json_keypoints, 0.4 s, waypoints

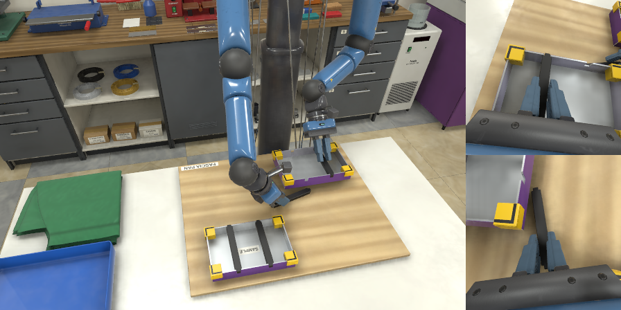R 546 -82 35, -24 55 -80, 92 40 0, 17. L 418 72 80, 70 11 -71, 15 -99 0, 17. Base. Camera 1212 -246 840, -74 2 -68, 4 100 -2
{"right": {"points": [574.7, -147.5, 130.9, 529.0, -88.9, 34.9, 562.7, -74.4, 34.8]}, "left": {"points": [334.2, 58.5, 165.0, 420.8, 53.5, 80.1, 415.3, 89.8, 80.3]}, "base": [0.0, 0.0, 0.000]}

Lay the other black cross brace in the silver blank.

{"right": {"points": [586.7, -141.1, 143.2, 548.6, -80.4, 46.3, 568.0, -71.8, 46.5]}, "left": {"points": [334.1, 58.0, 164.8, 421.9, 45.0, 79.7, 413.8, 98.1, 80.1]}, "base": [0.1, 0.0, 0.000]}
